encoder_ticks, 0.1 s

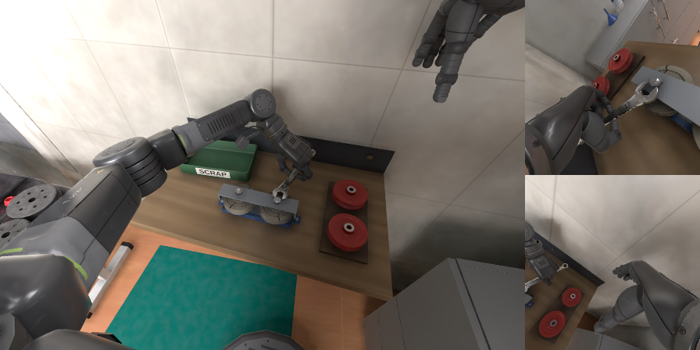R joints 116 36 -74 99 -99 101 -120, 473 -160 1264, 0 0 -100, 100 0 0, 96, tips 15 -12 123, 21 106 124, 4 106 125, -13 107 122, -28 104 102. L joints 72 22 -70 66 106 -75 -75, 527 23 937, 8 -9 -99, 32 94 -6, 5, tips 18 -32 107, 19 -60 108, 7 -45 63, -10 -42 55, -22 -42 51. Torso joints 322. Base. Head 14 46. Camera 82 -3 1415, 66 18 -73, 24 -97 -2
3365,2463,1208,3177,920,3192,682,96,15,-12,123,21,106,124,4,106,125,-13,107,122,-28,104,102,2872,2302,1254,2795,3257,1197,1193,5,18,-32,107,19,-60,108,7,-45,63,-10,-42,55,-22,-42,51,322,0,0,2048,2207,2570

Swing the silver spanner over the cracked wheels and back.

3366,2463,1208,3176,920,3192,682,96,15,-12,123,21,106,124,4,106,125,-13,107,122,-28,104,102,2870,2322,1244,2834,3260,1216,1206,0,19,-37,104,19,-53,105,7,-44,63,-10,-42,56,-22,-42,51,322,0,0,2048,2207,2570
